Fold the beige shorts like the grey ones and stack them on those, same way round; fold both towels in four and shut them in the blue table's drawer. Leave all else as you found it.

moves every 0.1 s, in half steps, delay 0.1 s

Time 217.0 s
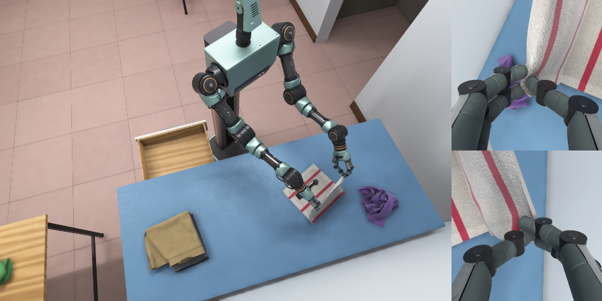C566 R602822317562568460528433431000t500501643i512499646m488516645e511783399 L646822358528568432438567541000t500507645i512493647m488493647e583787463

hold
hold
R495504507 L499504504500500502500
R492508513502500500500 L497508507
R487512520504498501500 L495512511503502504500
R485516524506498501500 L494516513503504506500
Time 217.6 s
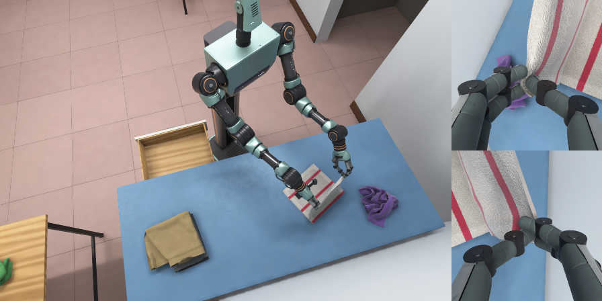C566 R601823319562568460528434430000t500501643i512499646m488516645e510784400 L646823359527568432438566541000t500507645i512493647m488493647e583787464

R482520529506498501500 L494518515503504508500
R482524531508498503500 L494522517503502508500
R482522529508498501500 L495522519503502508500
R482524529508498501500 L493524519503504508500
R480524527507496503500 L491524520503504508500
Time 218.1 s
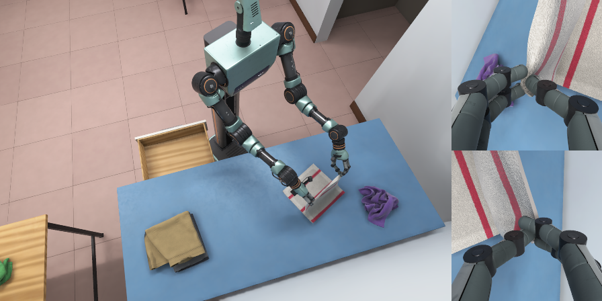C566 R597829326561571466530439427000t500501643i512499646m488516645e507788404 L644829362521572433434561545000t500507645i512493647m488493647e585788466

R482524527507496503500 L489526522503502506500
R482526527507498503500 L489526522505502505500
R480526527 L489524522
R480526527504498501500 L485526524505502503500
R479528525505498503500 L482528527
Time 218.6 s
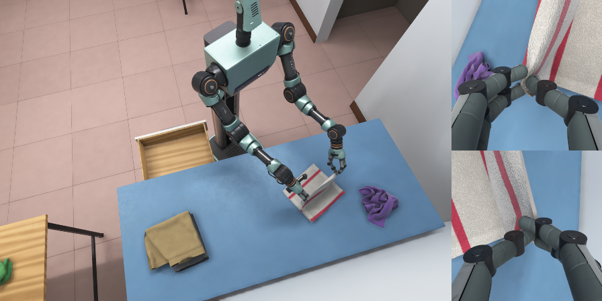C566 R593837332560574471533443425000t500501643i512499646m488516645e503792408 L642837367516575435433556548000t500507645i512493647m488493647e585790469

R479526523505498503500 L479524525502502502500
R479528523505498503500 L477528526505502503500
R479528523 L477526524505502503500
R481528521503498504500 L477530524505502503500
R481530523505498503500 L477530524503502504500
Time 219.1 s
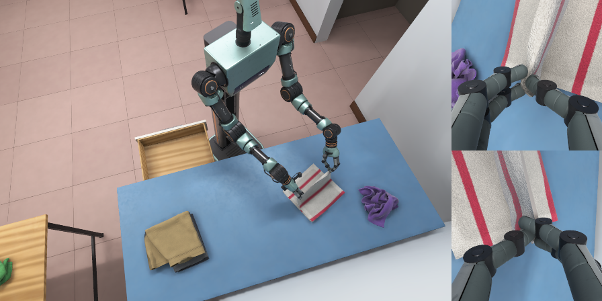C566 R588844338559577474536447423000t500501643i512499646m488515645e500795412 L636844373513577438432552551000t500507645i512493647m488493647e581794473

R481528521505498503500 L481530523503502504500
R481532523 L483530523504502501500
R483530521502498502500 L483530521504502501500
R483532521505498503500 L483530519505502503500
R483532519505498503500 L484532518505502503500
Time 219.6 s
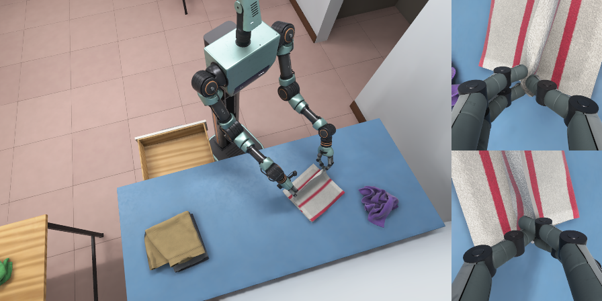C566 R583853343557579478539450422000t500501643i512499646m488515645e497798415 L632852379510579440432549554000t500507645i512493647m488493647e578797477

R485532520505498503500 L486532518505502503500
R485532520 L486532518503502504500
R484532518503498504500 L486530518502502502500
R484534518505498503500 L484534518504502501500
R488530516505498503500 L486532514505502503500
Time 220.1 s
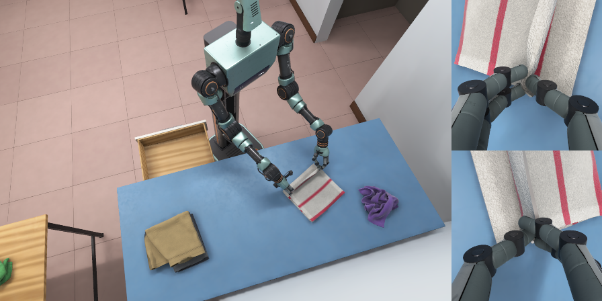C566 R579862349555582482542455421000t500501643i512499646m488516645e494799417 L628862384506582443431545557000t500507645i512493647m488493647e577798479

R488530514 L490530512503502504500
R489524510502498502500 L494524511502502502500
R493516509 L493516509
R497506507 L495508507502500502500
R497502505
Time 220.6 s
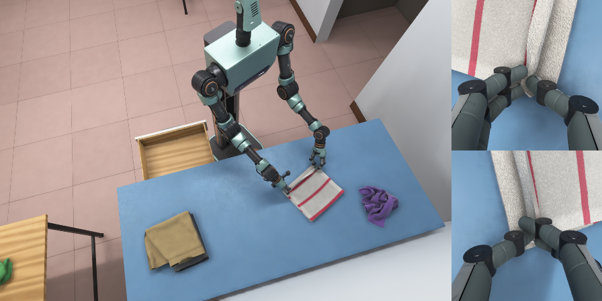C566 R577868351554583484543457421000t500501643i512499646m488516645e493799417 L626868386504583445431542559000t500507645i512493647m488493647e577798479

L498498502500500500500
hold
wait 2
R500498500
R500500500
hold
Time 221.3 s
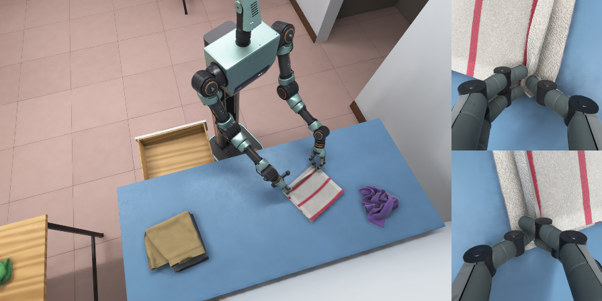C566 R577869351554583484543457421000t500501643i512499646m488516645e493799417 L626868386504583445431542559000t500507645i512493647m488493647e577798479

R500498500
hold
hold
R498498500502498502500 L500498500502502502500
R498498500505498505500 L500498498505502503500
R498498498507496509500 L500498498509504505500
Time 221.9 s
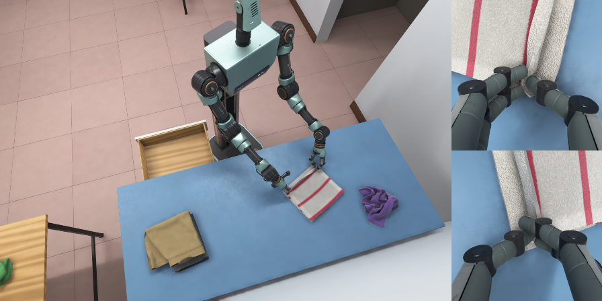C566 R577869351553583486544458421000t500501643i512499646m488516645e494799416 L626868386503584445431541560000t500507645i512493647m488493647e578798479

R498500498510496511500 L498498498511504506500
R497498496510494511500 L497498496513506508500i500512495
R497498496512494510500 L497498496515506508500
R497498496512494510500 L497498496515506506500
R498498498510496511500 L498498498513504506500
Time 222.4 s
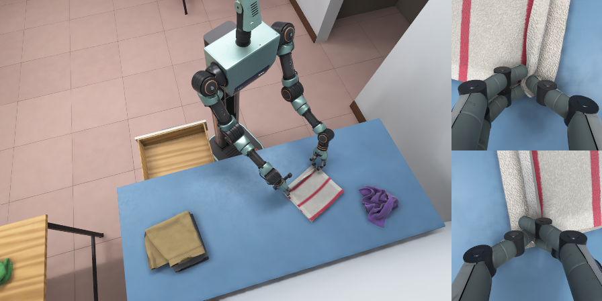C566 R577869350546589495551469420000t500501643i512499646m488516645e497796410 L626869385495589455432530567000t500508645i512493647m488493647e582793473

R498498500507496509500 L498496498509504507500e519484475
R498496500505496507500 L498496500507504505500
Lt500487494
hold
hold
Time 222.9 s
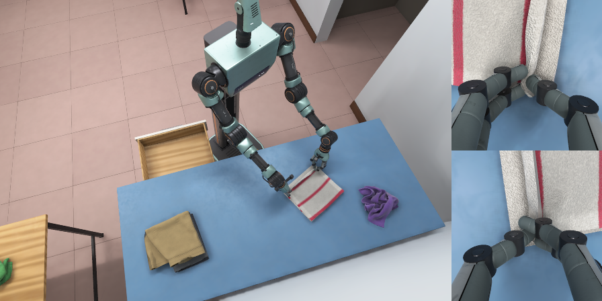C566 R577869349540592501555477420000t500501643i512499646m488516645e501793405 L626869384490592461433523570000t500508645i512493647m488493647e586790468

hold
R498498502502500502500t500505497i500494497m500496499 L498498502502500500500t500490495i500509495m500509495
Rt500491501i500508500m500502501 L498498502502500502500t500502499i500497498m500497498
R498498502505498503500t500479502i500517500m500510501 L498498502505502503500t500516500i500484499m500484499
R498498502505498503500t500474502i500523500m500512501 L499498504507502503500t500521501i500480500m500480500
R498496502505498505500t500475502m500511501 L498496502507502503500t500519501i500482501m500482501
R499498504505498505500t500487501i500515501m500505501 L496496503507502505500t500509500i500491500m500491500
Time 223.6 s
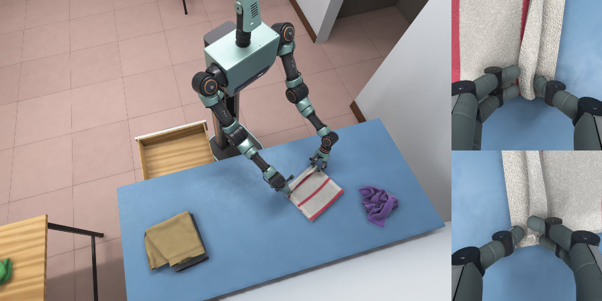C566 R576869349537593504556481420024t500479645i512516646m488525646e502791403 L625869385488593465433519572029t500524645i512478647m488478646e588788466

R499496504505496505500i500509501 L496496503507504505500t500503500
R497498505507496505500t500499500 L499496504507504503500i500499500m500499500
R496496503507498505500i500504501 L497498505507502503500
R496496503505498507500i500503500 L497498505507502505500
R498496502505498505500i500503500m500499499 L496496503507502505500
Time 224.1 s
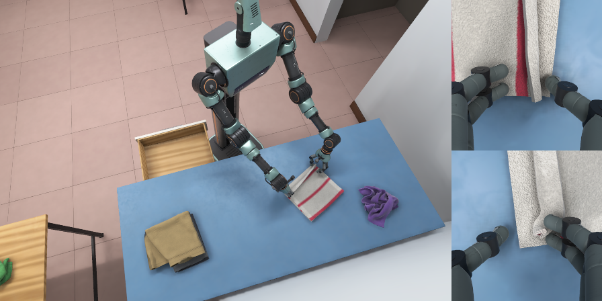C566 R576869350533594509559487420040t500471646i512527647m488529647e505788400 L625869385484594470434513574040t500529645i512472647m488472647e591784463

R499498504505498505500 L498494502507502503500
R496498503505498503500m500499499 L497496505504502501500
R497496505503498504500 L497496505502502502500
R496496503m500499500
L497494505
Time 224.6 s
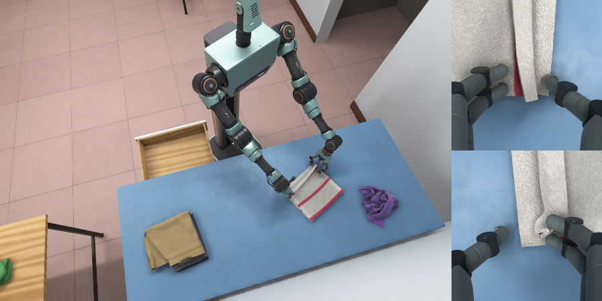C566 R576869350528595513561493421040t500471645i512529647m488528646e507785397 L625869385481595475435507576040t500529645i512472647m488472647e595777458

hold
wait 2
Ri500500499
Ri500500499m500498500
Ri500499500 L497494505
Ri500500501
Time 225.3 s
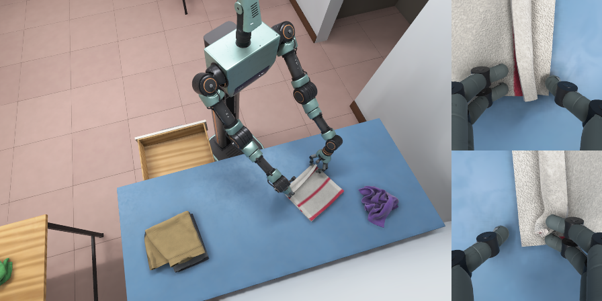C566 R576869350528595513561493421040t500471645i512528646m488527646e507785396 L625869385481595475435507576040t500529645i512472647m488472647e594778458

hold
L496496503
hold
Rm500500501
R493498509502500500500m500501500 L491496509
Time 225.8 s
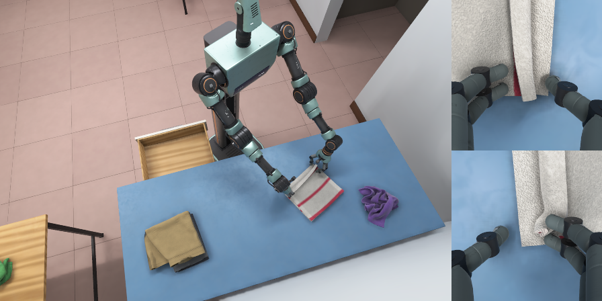C566 R576869350528595513561493421039t500471645i512528647m488527647e507785396 L625869385481595475435507576040t500529645i512472647m488472647e594778458

R488498516 L486496518500500502500
R479496525502500498500 L478498527
R476496530502500498500 L476496532498500502500
R474498532i500499500 L472496532499502504500
R476498528504498497500 L476496530
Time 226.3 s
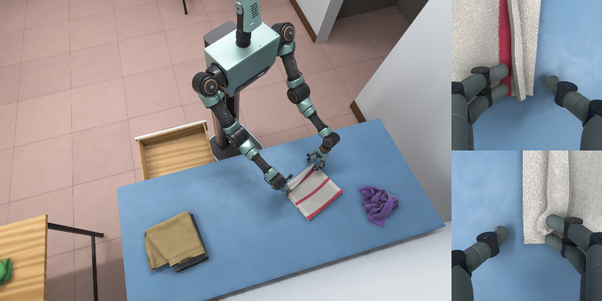C566 R572869355529595515561494421040t500471645i512529647m488528647e503790402 L621869390479594474435506576040t500529645i512472647m488472647e589787465

R479498525 L481496525498500502500
R483494519502500498500 L483496523498500502500
R484480518499502496500 L486480518496498503500
R488466516499502494500 L488466516494498501500
R492460511497502494500 L492460511494498499500
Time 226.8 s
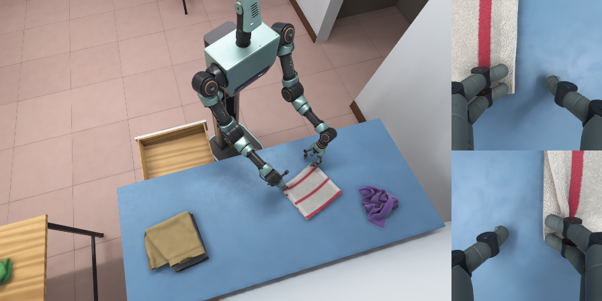C566 R567866360532593516561493421040t500471645i512528647m488528647e497796409 L616866395477593472435506576040t500529645i512472647m488472647e583794473

R495460505497502496500 L495460507495498497500
R498462500496502499500 L498462500497498496500
R502464500496502499500 L500464498497498496500
R502464500495502497500 L502464498495498497500
R502462498495502497500 L502462498495498497500
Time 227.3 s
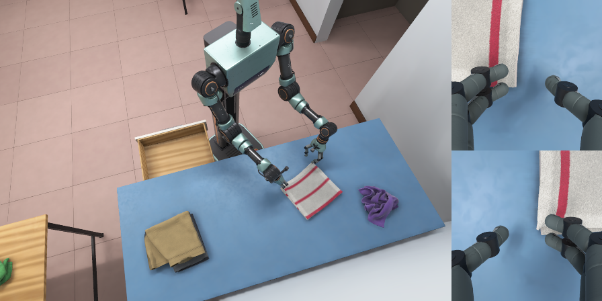C566 R567857361535593512559489420040t500471645i512528647m488528647e494799414 L616856396480593469434511574040t500529645i512472647m488472647e579797477

R501460496495502497500 L502462498495498497500
R505462495495502497500 L503462493497498496500
R507464491495502497500 L507462491497498496500
R508464489496502499500 L510462488495498495500
R510464486496502499500 L510466488
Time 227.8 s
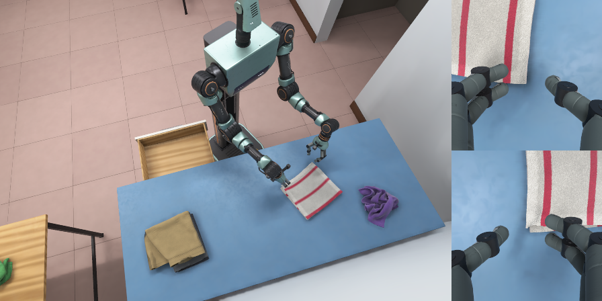C566 R569847359538592508557483420040t500471645i512528647m488528647e495799415 L618846394485592465433517572040t500529645i512472647m488472647e578798477

R512464486495502497500 L510466486497500496500
R510472488 L510472486497500496500
R509480491498500498500 L508478489
R505488495
L500494500
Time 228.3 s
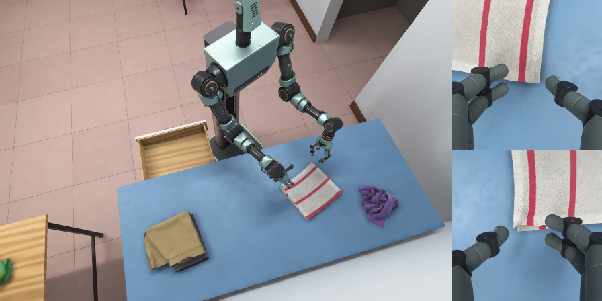C566 R571841356539592505556480420040t500471645i512528647m488528647e497798413 L620840390487592463433519572040t500529645i512472647m488472647e579796475

hold
hold
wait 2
L500500502
L502500500
L500500500
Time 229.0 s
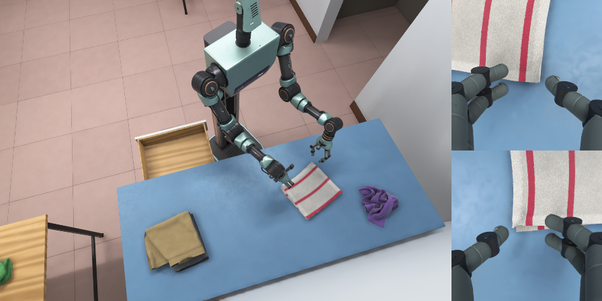C566 R572841356539592505556480420040t500471645i512528647m488528647e497798413 L620840390487592463433519572040t500529645i512472647m488472647e579796475

hold
L498498502
hold
B500502499
B503508493
B508518485
B513528477
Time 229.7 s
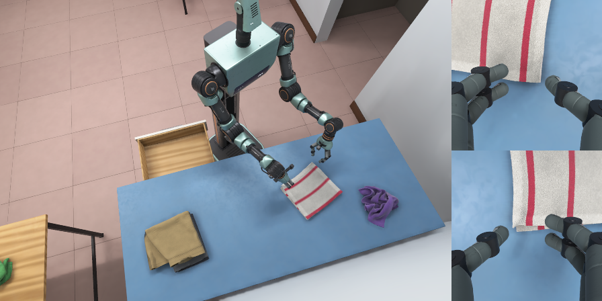C566 R571841355539592505556480419040t500471645i512528647m488528647e498798413 L620840390487592463434519572040t500529645i512472647m488472647e580796475

B518538470
B522546463
B526552457
B528556453
B530561449
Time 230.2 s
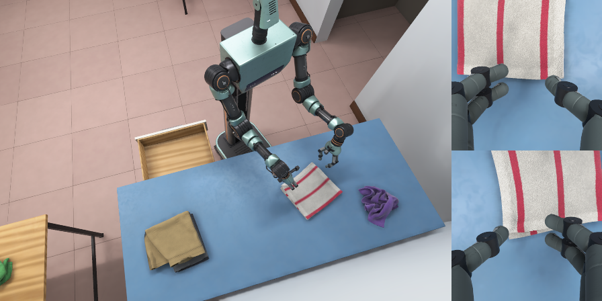C566 R579841353540592499545480413040t500471645i512528647m488528647e515798420 L632841380482592465444519580040t500529645i512472647m488472647e606796468

B531563448
B532563448
B531561449
B530560450
B526554456
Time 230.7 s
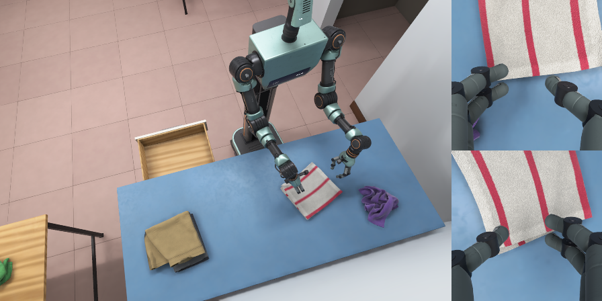C566 R588841348539592493529480407040t500471645i512528647m488528647e534798424 L645840366476592469458519589040t500529645i512472647m488472647e631796458

B523547461
B519539467
B515532473
B510523481
B506512490
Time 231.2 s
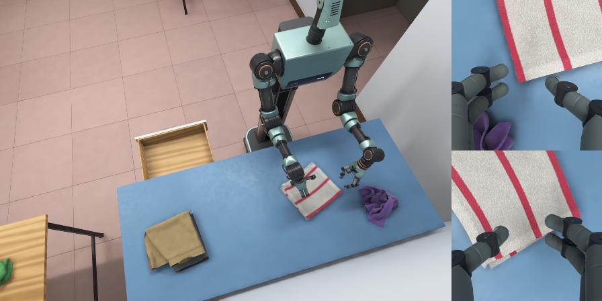C566 R594841342537592488517480403040t500471645i512528647m488528647e551798426 L653841353472592472470519594040t500529645i512472647m488472647e652796447

hold
hold
hold
hold
hold
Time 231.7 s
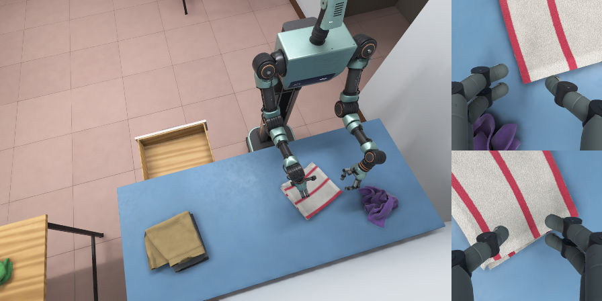C566 R594841342537592487515480403040t500471645i512528647m488528647e553798426 L653840351472592473472519594040t500529645i512472647m488472647e654796445

hold
R500502502 L500502502
R498516502e500516498 L498514502e502516498
R496534503e500534498 L496532503e502534498
R498548502e500546498 L498548502e502546498
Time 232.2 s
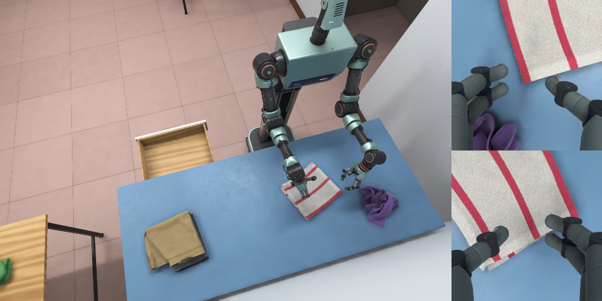C566 R595842341537592487515480403040t500471645i512528647m488528647e553799426 L654842351472592473472519594040t500529645i512472647m488472647e654797445

R500550502e500546498 L500552502e502544498
R500548502e500542498 L500548502e502542498
R500538502e500542498 L500538502e502540498
R498522502e501536496 L498522502e501534496
hold
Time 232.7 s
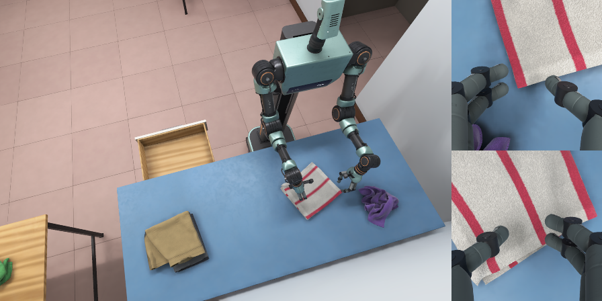C566 R594855341537592487515480403040t500471645i512528647m488528647e553812426 L654855351472592473472519594040t500529645i512472647m488472647e654810445

hold
hold
hold
hold
R496500503502506502500t500498500i500502500m500501500 L503496504t500498500i500502500m500502500
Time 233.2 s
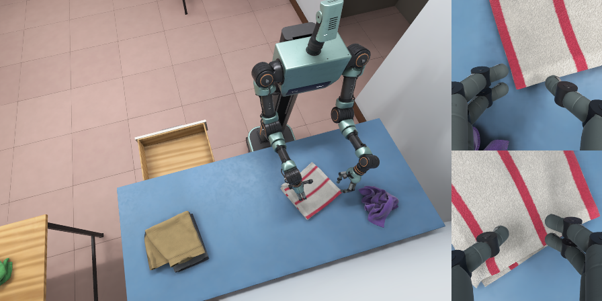C566 R594856342537592487515480403040t500471645i512528647m488528647e553813426 L654855351472592473472519594040t500529645i512472647m488472647e654811445

R493500505504512501500 L505494507500500498500t500494499i500505499m500504499
R489500508505518503500 L510492511499500496500t500498500i500502500m500502500
R485500510507522503500m500501500 L512492512499500494500t500501500i500499500m500499500
R483500510509526505500 L514490512499498494500
R481502511509528505500 L514490514499498494500m500499500
